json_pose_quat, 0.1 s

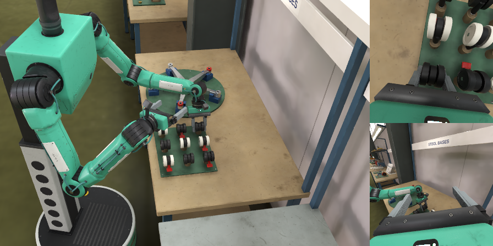R 519 -86 434, 44 90 -7, 89 -42 19, 110. L 607 242 43, 13 -37 -92, -95 -32 0, 46. Base. Camera 714 -1177 1329, -10 75 -66, 99 16 3
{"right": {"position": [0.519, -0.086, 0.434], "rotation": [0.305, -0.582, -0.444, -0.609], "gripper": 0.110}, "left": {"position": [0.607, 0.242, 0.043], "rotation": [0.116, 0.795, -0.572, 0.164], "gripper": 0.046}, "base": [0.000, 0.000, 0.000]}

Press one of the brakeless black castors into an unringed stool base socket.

{"right": {"rotation": [0.305, -0.581, -0.444, -0.609]}, "left": {"position": [0.607, 0.241, 0.057], "gripper": 0.031}}
